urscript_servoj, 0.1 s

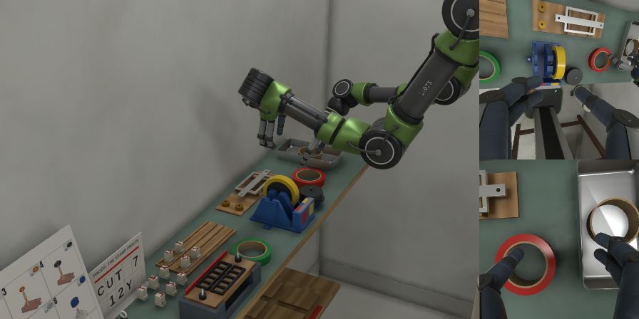R joints 7 17 62 47 -71 58, 640 -205 67, 40 3 -91, 6 -100 0, 93, tips 0 -56 145, 12 54 147, -12 54 147. L joints 4 20 92 58 -101 103, 595 129 276, 8 -27 -96, 1 -96 27, 42, tips 0 30 145, 12 -29 147, -12 -29 146. Torso joints 841. Base. Camera -216 1638 1074, 47 -76 -45, -86 -52 -2
servoj([0.1278, 0.2978, 1.0777, 0.8177, -1.2476, 1.0059]) # right
rq_move(66) # right
set_thumb([0.000, -0.056, 0.145]) # right
set_index([0.012, 0.054, 0.147]) # right
set_middle([-0.012, 0.054, 0.147]) # right
servoj([0.0760, 0.3432, 1.5995, 1.0097, -1.7695, 1.7958]) # left
rq_move(170) # left
set_thumb([0.000, 0.030, 0.145]) # left
set_index([0.012, -0.029, 0.147]) # left
set_middle([-0.012, -0.029, 0.146]) # left
set_torso([0.841])
set_base([0.000, 0.000, 0.0000])

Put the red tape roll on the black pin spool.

servoj([0.1182, 0.3283, 1.0399, 0.8132, -1.3892, 0.8595]) # right
rq_move(65) # right
set_index([0.012, 0.055, 0.147]) # right
set_middle([-0.012, 0.055, 0.147]) # right
set_base([0.000, 0.000, 0.0003])
